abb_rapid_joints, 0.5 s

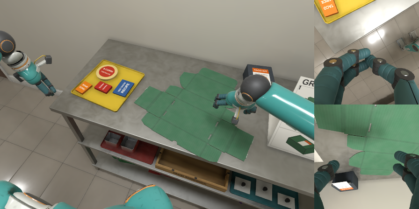R joints 97 54 -78 95 78 -73 -25, 576 -124 1025, 42 6 -90, -3 100 5, 90, tips 0 -54 145, 12 53 147, -12 53 147. L joints 13 97 7 92 103 -92 64, 387 526 1059, 16 -12 -98, -56 -83 1, 0, tips 0 6 144, 12 -2 146, -12 -2 146. Torso joints 483. Base. Camera 45 -21 1633, 58 21 -79, 34 -94 0
T_ROB_R: MoveAbsJ [97.3,53.9,-77.8,95.5,77.7,-72.7,-25.4], vmax, fine, tool0;
T_ROB_R: g_MoveTo 90.0;
T_ROB_R: Set_thumb [0.0,-54.5,145.3];
T_ROB_R: Set_index [11.5,52.7,146.9];
T_ROB_R: Set_middle [-11.5,52.7,146.9];
T_ROB_L: MoveAbsJ [13.5,97.4,7.1,92.3,103.3,-91.6,63.8], vmax, fine, tool0;
T_ROB_L: g_MoveTo 0.0;
T_ROB_L: Set_thumb [0.0,5.9,144.0];
T_ROB_L: Set_index [11.5,-2.3,146.2];
T_ROB_L: Set_middle [-11.5,-2.3,146.2];
Set_torso [482.9];
Set_base [0.0,0.0,0.0];

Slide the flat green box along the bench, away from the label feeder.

T_ROB_R: MoveAbsJ [97.3,53.9,-77.5,95.5,77.6,-72.9,-25.5], vmax, fine, tool0;
T_ROB_R: g_MoveTo 90.4;
T_ROB_R: Set_thumb [0.0,-54.6,145.7];
T_ROB_R: Set_index [11.5,53.0,146.9];
T_ROB_R: Set_middle [-11.5,53.0,146.9];
T_ROB_L: MoveAbsJ [36.6,85.4,-15.9,93.0,95.9,-86.6,39.1], vmax, fine, tool0;
T_ROB_L: Set_thumb [0.0,6.1,144.0];
T_ROB_L: Set_index [11.5,-1.5,145.9];
T_ROB_L: Set_middle [-11.5,-1.5,145.9];
Set_base [0.1,-0.1,0.0];
